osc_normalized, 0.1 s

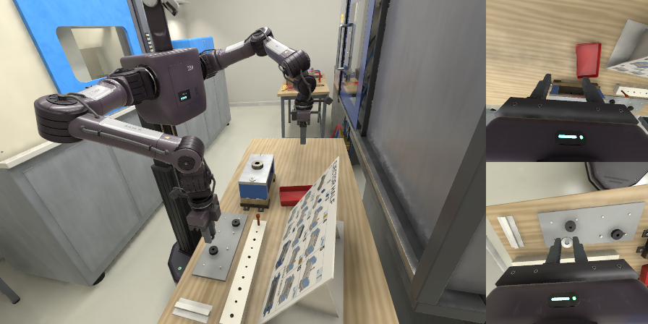R 435 -374 102, 0 0 -100, -21 98 0, 22. L 588 103 238, 0 0 -100, 25 -97 0, 62. Base. Camera 806 -739 624, -45 75 -49, 88 47 -10

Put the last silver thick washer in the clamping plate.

[-0.009, 0.139, 0.037, -0.002, -0.004, 0.013, 0.99, 0.000, 0.000, 0.000, 0.000, 0.000, 0.000, -0.12, 0.000, 0.000, 0.000]
